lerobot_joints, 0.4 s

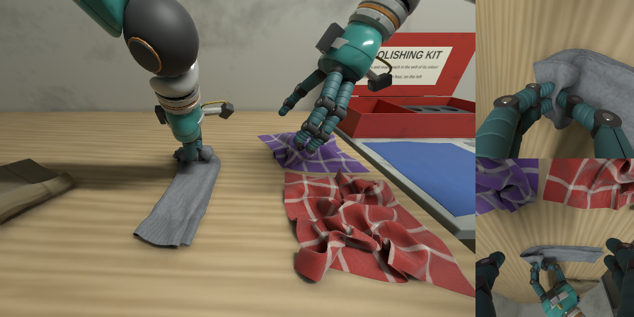R joints 61 49 -39 96 90 -82 -130, 483 -100 946, 0 50 -86, -100 -1 0, 125, tips 0 -72 145, 12 70 147, -12 70 146. L joints 115 33 -126 102 -119 48 -61, 536 100 863, 51 9 -85, -84 -15 -52, 0, tips 0 11 146, 12 -7 148, -12 -7 148. Torso joints 480. Base. Head 0 33. Camera 197 0 1055, 84 0 -54, 0 -100 0
{"right_j1.pos": 61.5, "right_j2.pos": 48.7, "right_j3.pos": -39.4, "right_j4.pos": 96.1, "right_j5.pos": 90.0, "right_j6.pos": -82.3, "right_j7.pos": -129.6, "right_grip.pos": 99, "right_thumb_x.pos": 0.0, "right_thumb_y.pos": -71.9, "right_thumb_z.pos": 145.2, "right_index_x.pos": 11.5, "right_index_y.pos": 70.4, "right_index_z.pos": 146.6, "right_middle_x.pos": -11.5, "right_middle_y.pos": 70.4, "right_middle_z.pos": 146.3, "left_j1.pos": 115.0, "left_j2.pos": 33.3, "left_j3.pos": -126.3, "left_j4.pos": 101.7, "left_j5.pos": -118.5, "left_j6.pos": 47.8, "left_j7.pos": -60.6, "left_grip.pos": 0, "left_thumb_x.pos": 0.0, "left_thumb_y.pos": 10.5, "left_thumb_z.pos": 146.1, "left_index_x.pos": 11.5, "left_index_y.pos": -7.4, "left_index_z.pos": 147.7, "left_middle_x.pos": -11.5, "left_middle_y.pos": -6.7, "left_middle_z.pos": 147.6, "t1.pos": 480.1, "forward.pos": 0.0, "left.pos": 0.0, "turn_left.pos": 0.0, "pan.pos": 0.0, "tilt.pos": 33.0}

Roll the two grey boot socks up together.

{"right_j1.pos": 61.4, "right_j2.pos": 48.6, "right_j3.pos": -39.4, "right_j4.pos": 96.1, "right_j5.pos": 90.0, "right_j6.pos": -82.3, "right_j7.pos": -129.6, "right_grip.pos": 100, "right_thumb_x.pos": 0.0, "right_thumb_y.pos": -72.3, "right_thumb_z.pos": 145.1, "right_index_x.pos": 11.5, "right_index_y.pos": 70.1, "right_index_z.pos": 146.7, "right_middle_x.pos": -11.5, "right_middle_y.pos": 70.7, "right_middle_z.pos": 146.2, "left_j1.pos": 114.9, "left_j2.pos": 33.7, "left_j3.pos": -126.2, "left_j4.pos": 99.6, "left_j5.pos": -113.1, "left_j6.pos": 45.6, "left_j7.pos": -66.1, "left_grip.pos": 0, "left_thumb_x.pos": 0.0, "left_thumb_y.pos": -13.8, "left_thumb_z.pos": 133.0, "left_index_x.pos": 11.5, "left_index_y.pos": 10.9, "left_index_z.pos": 138.6, "left_middle_x.pos": -11.5, "left_middle_y.pos": 11.1, "left_middle_z.pos": 138.7, "t1.pos": 480.0, "forward.pos": 0.0, "left.pos": 0.0, "turn_left.pos": 0.0, "pan.pos": 0.0, "tilt.pos": 33.0}
